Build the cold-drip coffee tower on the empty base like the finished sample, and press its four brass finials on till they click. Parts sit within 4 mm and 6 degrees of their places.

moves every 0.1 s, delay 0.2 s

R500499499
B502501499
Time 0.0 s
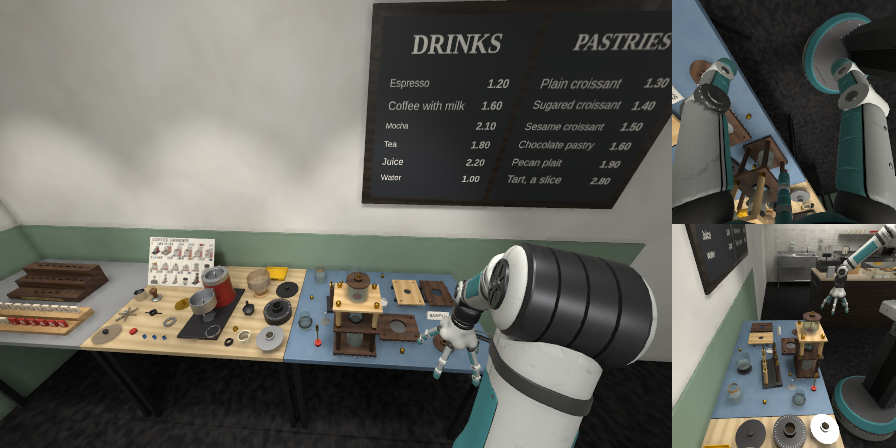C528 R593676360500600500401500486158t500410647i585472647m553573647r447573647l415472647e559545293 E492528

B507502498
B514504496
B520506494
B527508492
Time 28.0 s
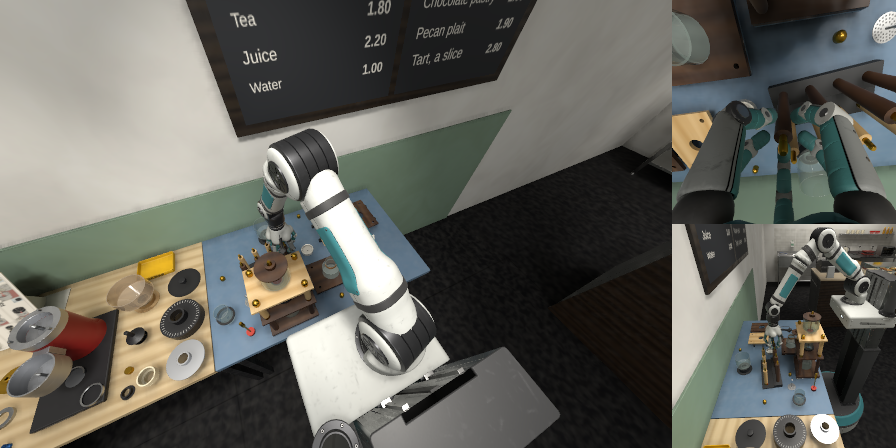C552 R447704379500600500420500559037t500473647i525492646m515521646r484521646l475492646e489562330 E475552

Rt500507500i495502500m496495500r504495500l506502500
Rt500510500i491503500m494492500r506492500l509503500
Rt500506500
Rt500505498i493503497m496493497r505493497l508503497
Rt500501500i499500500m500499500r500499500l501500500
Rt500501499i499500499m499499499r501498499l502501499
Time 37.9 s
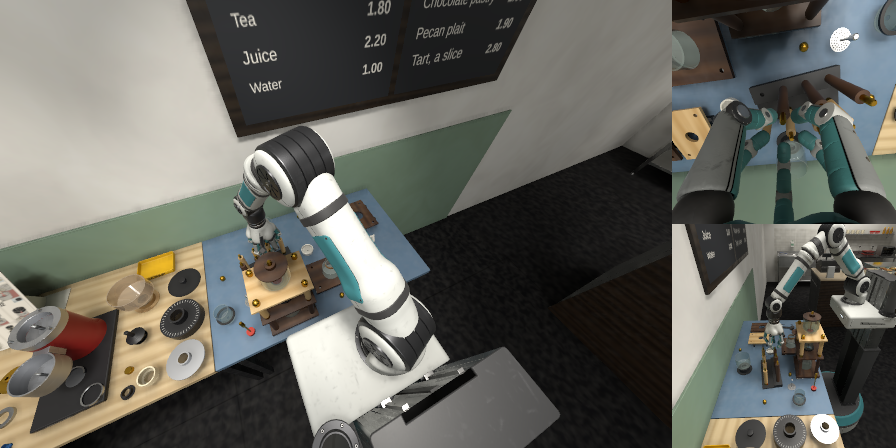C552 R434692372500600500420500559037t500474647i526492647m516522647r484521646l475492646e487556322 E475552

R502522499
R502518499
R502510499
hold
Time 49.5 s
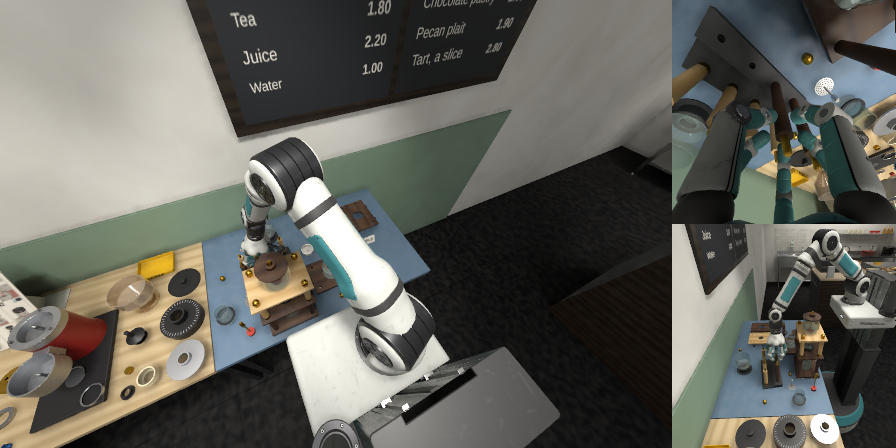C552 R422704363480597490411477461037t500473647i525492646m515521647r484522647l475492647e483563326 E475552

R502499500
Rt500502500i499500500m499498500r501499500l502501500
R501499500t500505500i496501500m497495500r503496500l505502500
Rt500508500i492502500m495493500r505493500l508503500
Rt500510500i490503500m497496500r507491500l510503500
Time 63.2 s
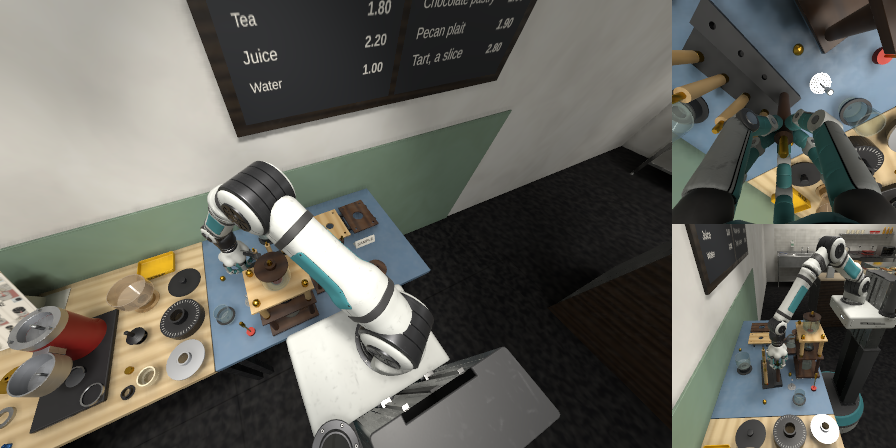C552 R410705356500600501408500460016t500484646i515495645m509512646r491513646l485495645e471569318 E475552

R503481500i477507485m485480483r514479483
R506479502500501500500t500517490m485479483r515479483l524508484
R513480507500502500500t500517489i477508484m485479482l524508483
R523483513500503500500
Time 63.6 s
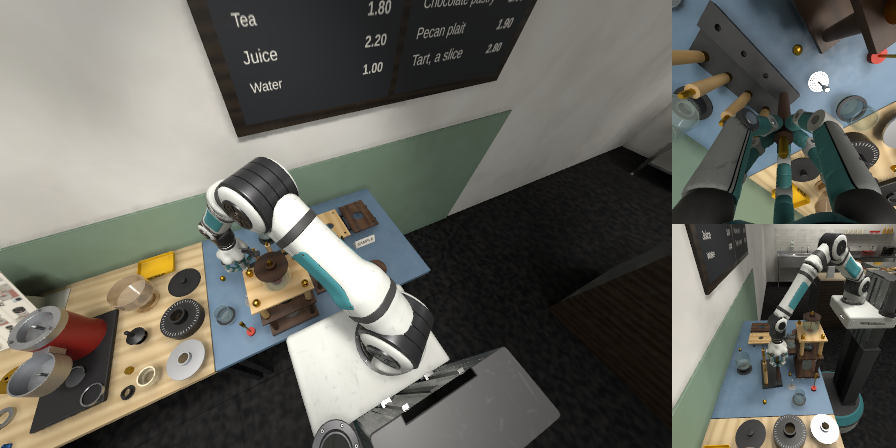C552 R410699356500600501408500460015t500484645i515495645m509512646r491513646l485495645e472566317 E475552

R534487519500505500500
R542490524500507500500
R546493527500509500500
R548496527500509500500
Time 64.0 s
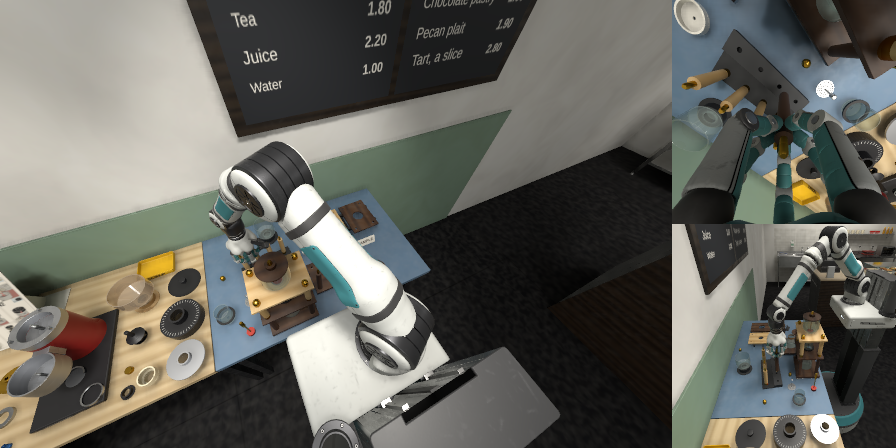C552 R421693363500600501406500466015t500484645i515495645m509512646r491513646l485495645e479560318 E475552

R549497524500509500500
R550497521500510499500
R551497515500510499500
R551498508500509500500
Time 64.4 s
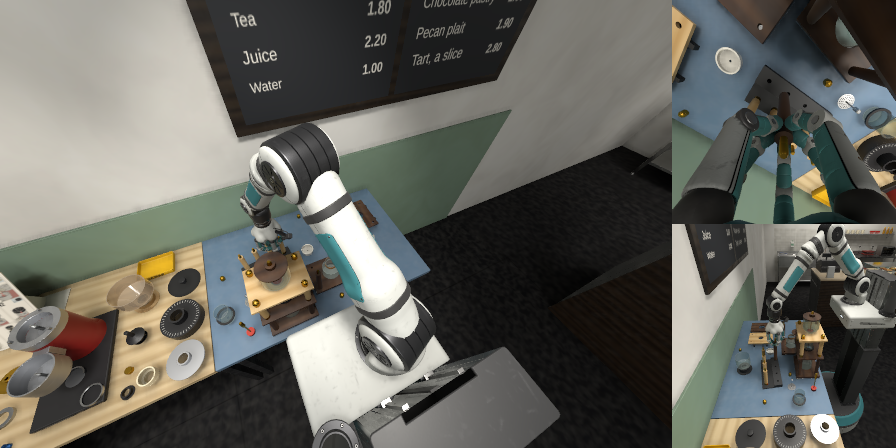C552 R439692373500600500403500477015t500484645i515495645m509512646r491513646l485495645e489555322 E475552

R549498499500508500500
R546499490500507499500
R540502486500506499500
R531508487500505500500
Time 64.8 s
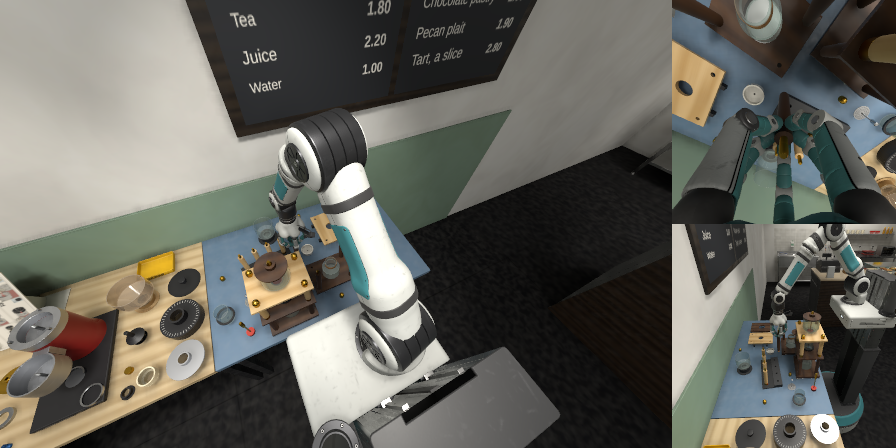C552 R462691376500600500400500492015t500484645i515495645m509512646r491513646l485495645e499550324 E475552

R521513491500503500500
R511516495500502499500
R505513498i477507484m484479482r514478482l524509483
R502506499
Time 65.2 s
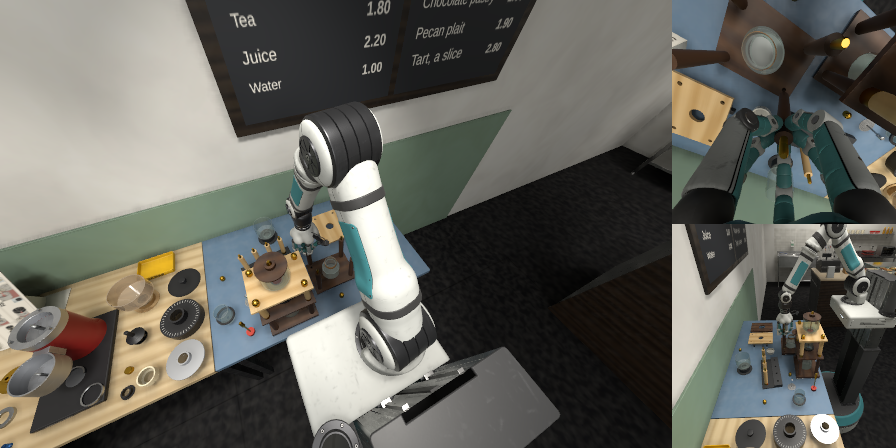C552 R474696372500600500400500498015t500484645i515495645m509512646r491513646l485495645e504548323 E475552

hold
hold
hold
R501500500
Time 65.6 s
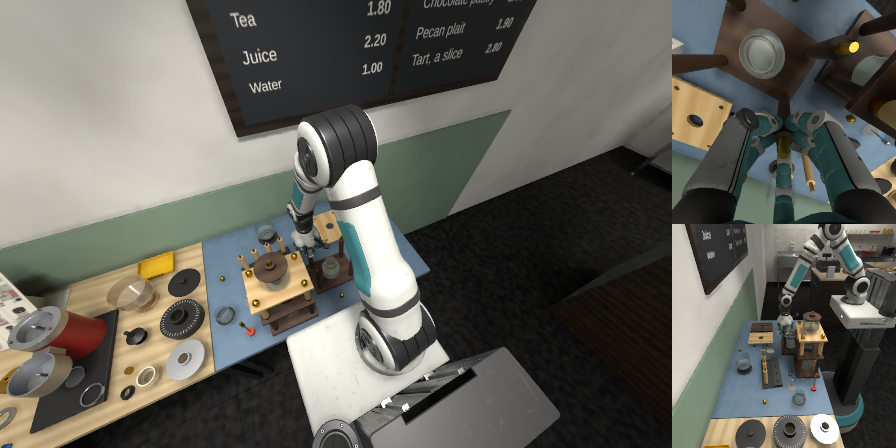C552 R475699371501600500400501499015t500484645i515495645m509512646r491512646l485495645e503550325 E475552

R500502500
R499504500
R500505499
R501505499
R501504499
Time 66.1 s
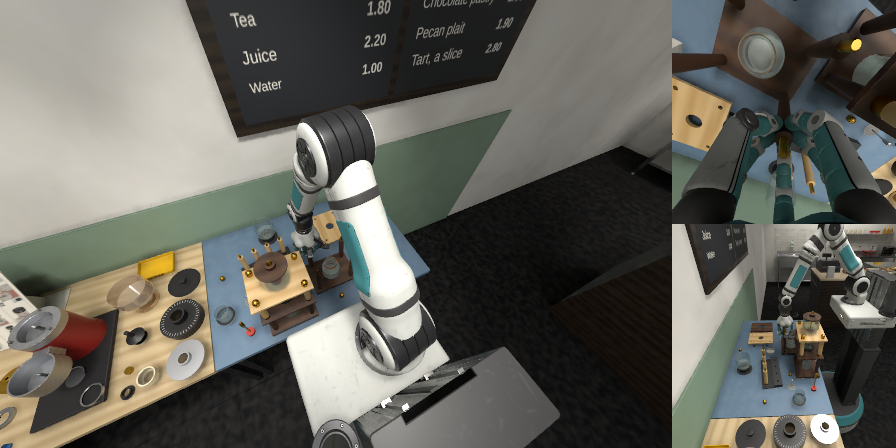C552 R474700372501600500400501499015t500484645i515495645m509512646r491512646l485495645e502550326 E475552

R501504500
R501505500
R502505500
R502504499
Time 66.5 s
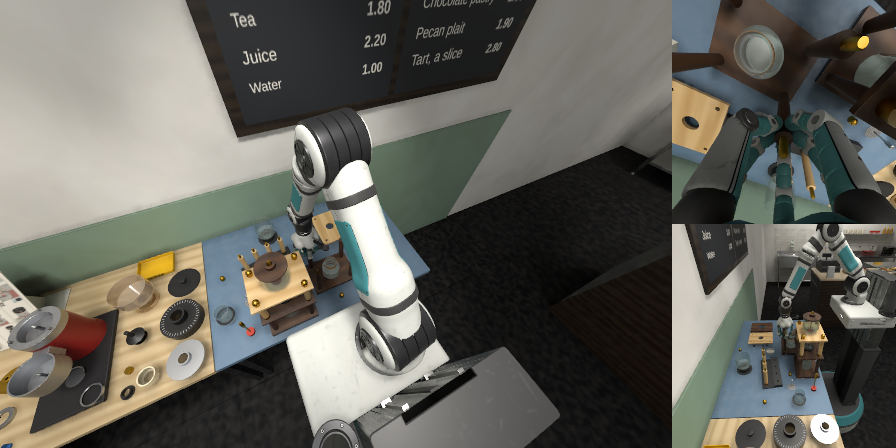C552 R474702371501600500400501499015t500484645i515495645m509512646r491512646l485495645e501552327 E475552

R501504499
R501503499
hold
hold
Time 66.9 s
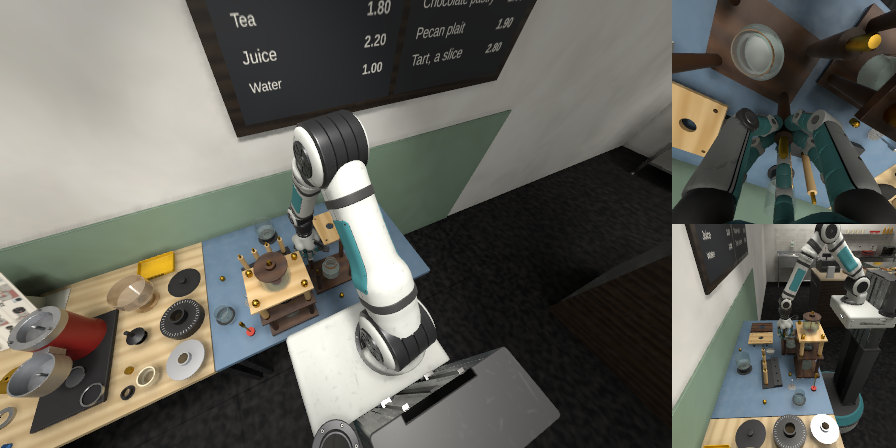C552 R474704371501600500400501499015t500484645i515495645m509512646r491512646l485495645e501553329 E475552

R501499500
hold
hold
hold
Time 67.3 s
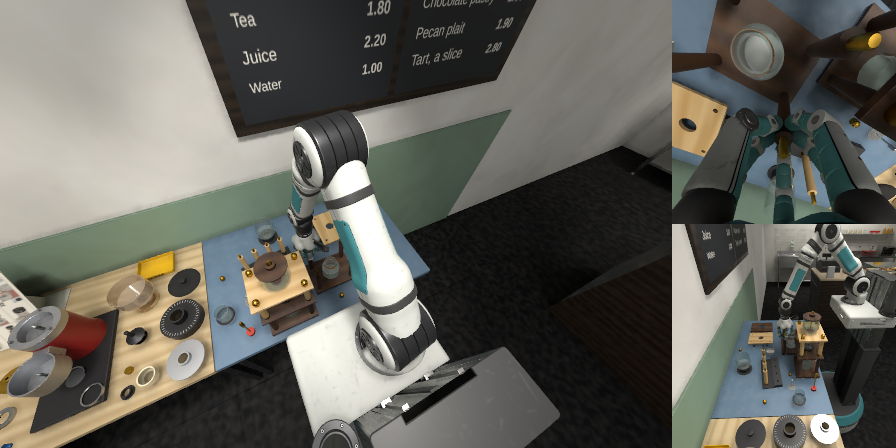C552 R474704371501600500400501499015t500484645i515495645m509512646r491512646l485495645e501553329 E475552

Rt500514492i481505489m487483487r512482487l520508487
Rt500505498i493502497m495493496r505493496l508503496
Rt500499500i501500500m500501500r499500500l500500501
Rl499500500
Rt500500499m500500499r500500499
Rt500500499i500500499m500500499r500500499l500500499
Rt500498499i502499499m501502499r499502499l498499499
Rt500493500i507498500m505507500r495506500l493498500
Rt500491501i509497501m506508500r494508500l491497500
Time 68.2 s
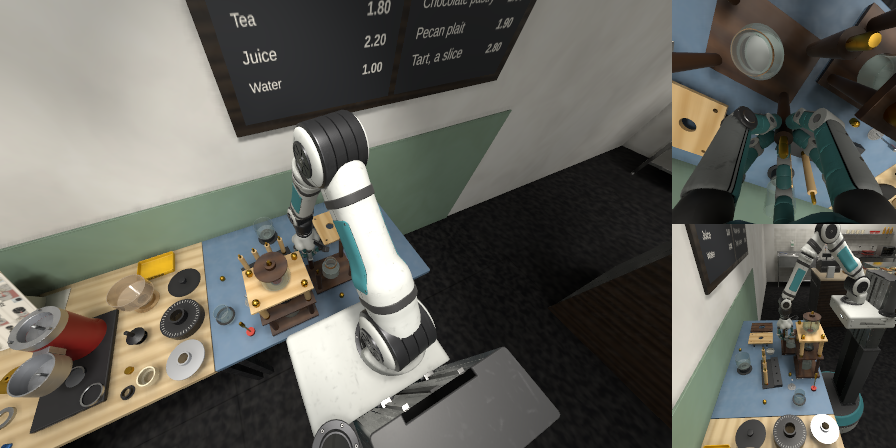C552 R474704371501600500400501499020t500482645i517494645m510514646r489514646l483494646e501553329 E475552

Rt500494501i507498501m504506501r496506501l494498501
Ri503499501
R502495499
R502489500
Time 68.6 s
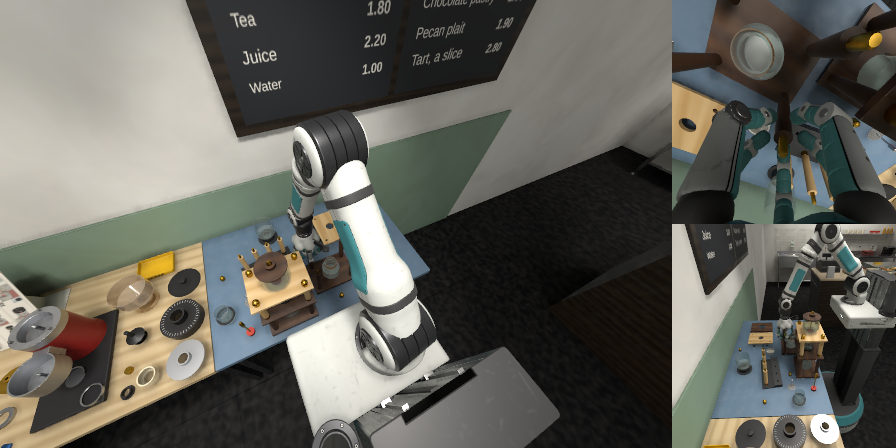C552 R474704371501600500400501499037t500473646i525492646m515521646r484521646l475492646e501553329 E475552

R502480500
R501473499
R501473499
R501477499
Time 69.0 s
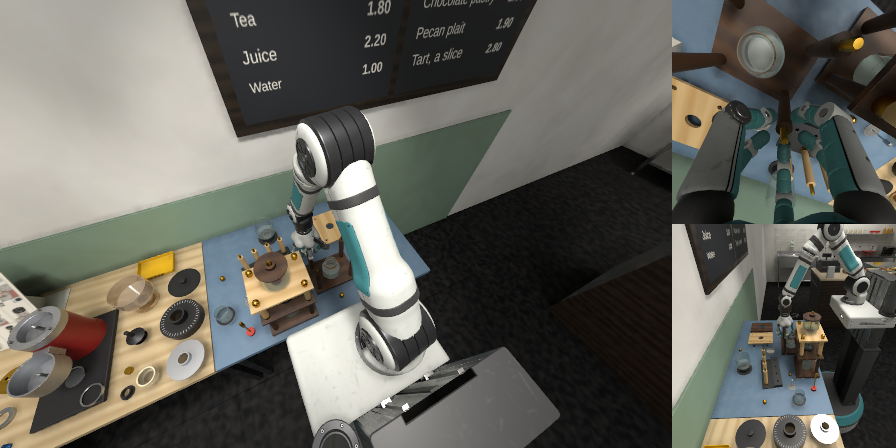C552 R474698371501600500400501499037t500473646i525492646m515522646r484522646l475491646e503550326 E475552

R502486500
R501495500
hold
hold
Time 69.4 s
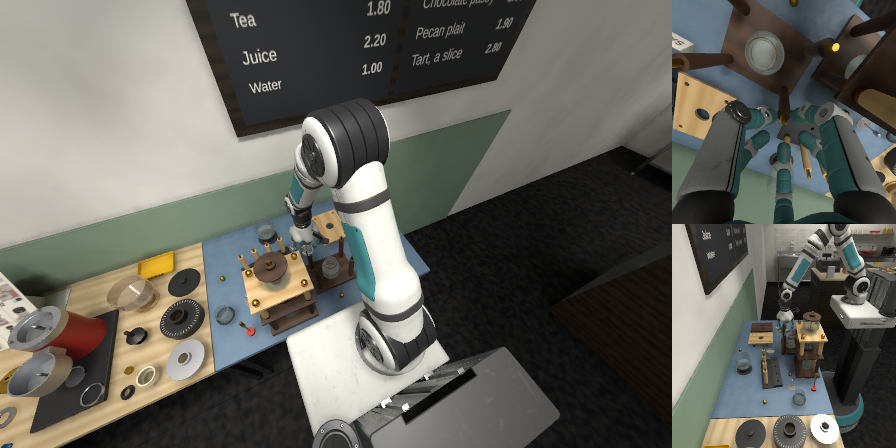C552 R474690372501600500400501499037t500473646i525492646m515522646r484522646l475491646e506546321 E475552

R502499499i501500501
Rt500492503i511497504m505506503r496506503l489497504
Rt500473507i534489506m516522506r484522506l466489506
Rt500455505i569478494m527537504r473537504l431478495
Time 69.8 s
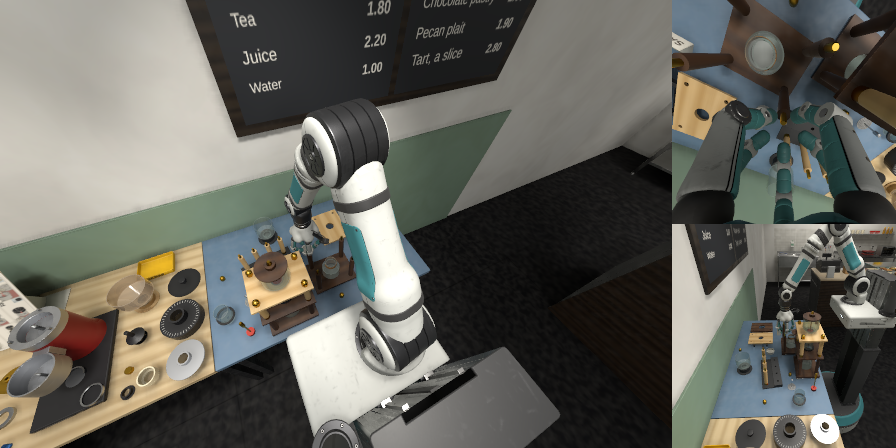C552 R474691371501600500400501499038t500473646i526491647m516522646r484522646l475491647e506546321 E475552

Rt500447497i572476483m530542498r470542498l428477483
Rt500463494i555482478m524533494r476533494l445482478
Rt500479494
Ri512497491l488496491
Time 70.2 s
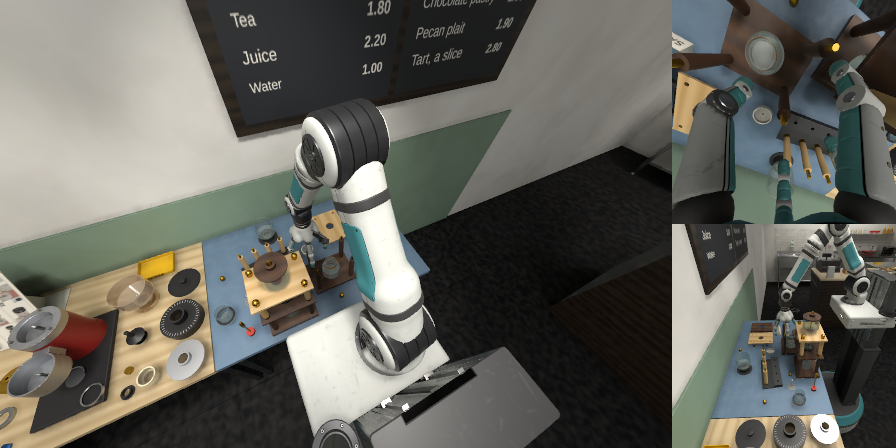C552 R474691371501600500400501499134t500423651i593469643m543560651r457560651l407470644e506546321 E475552

Ri505499495l495498495
Rt500499500r499501500
Rl498499498
Rt500502500m499499500r501499500l497499497
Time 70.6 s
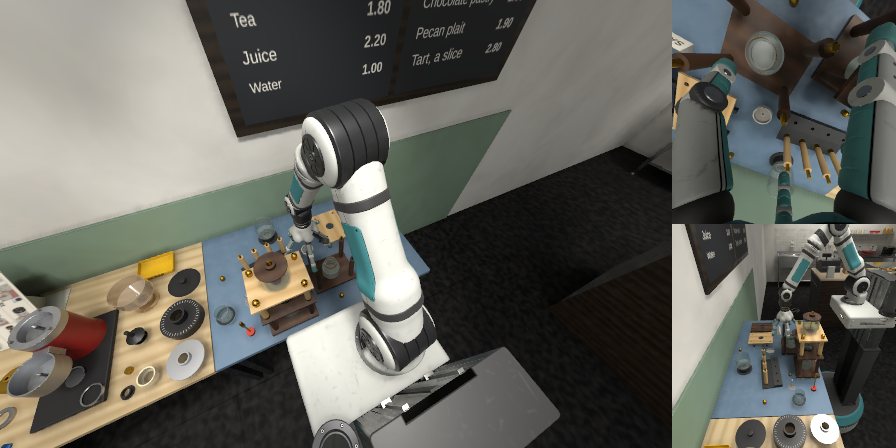C552 R474691371501600500400501499158t500410646i611464631m552572646r447572646l389464631e506546321 E475552

R504495503500502501500t500507500m497496500r503496500
R508490508500506501500t500510500m495493500r505493500l498500498
R516490517501512500500t500512500m494492500r506492500
R525492527501518500500t500510500i504498496m494492500r506492500
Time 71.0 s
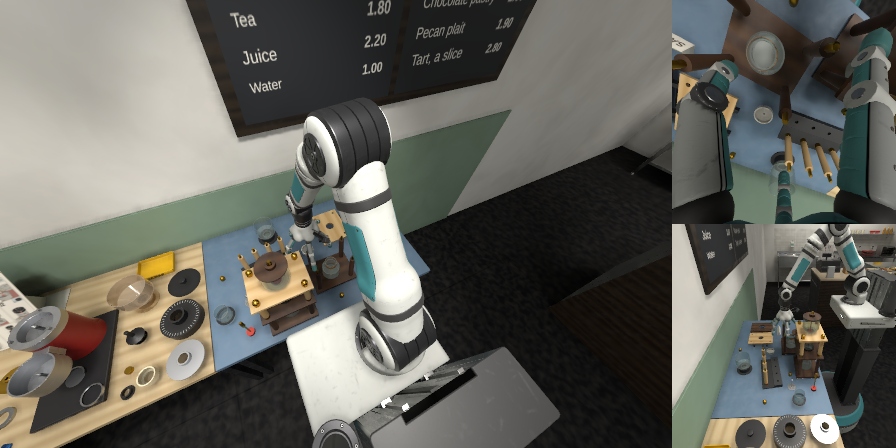C552 R474690372500600500400500500158t500412647i609465633m551571647r448571647l389464631e507545320 E475552

R531496535500524500500t500507500m494492500r506491500
R534499540500529500500t500505500m494491500r506491500
R535502540500531500500t500504500m493491500r507491500
R535503539500532500500t500505500m493490500r507491500
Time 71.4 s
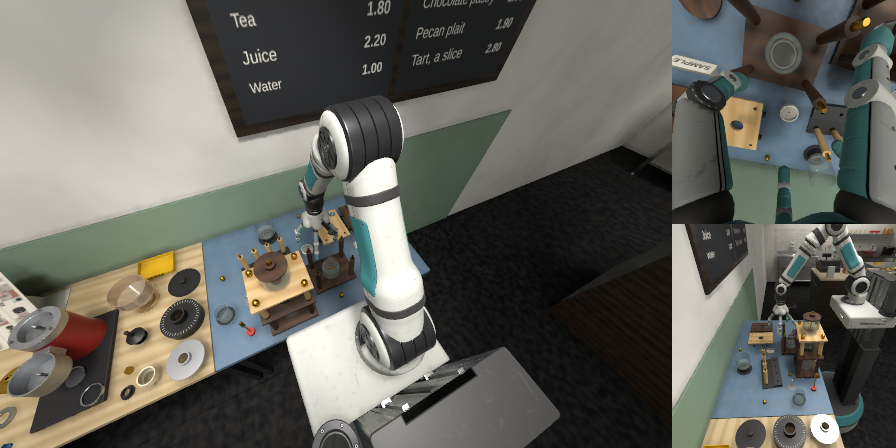C552 R485687385500600500405500531131t500426647i609464632m543560647r457560647l390464632e511546324 E475552

R533504537500533500500t500507500m493490500r507491500
R532504536501534500500t500508500m493490500r507491500
R531505535501534500500t500508500m493491500r507491500
R530506534501533500500t500508500m493491500r507490500
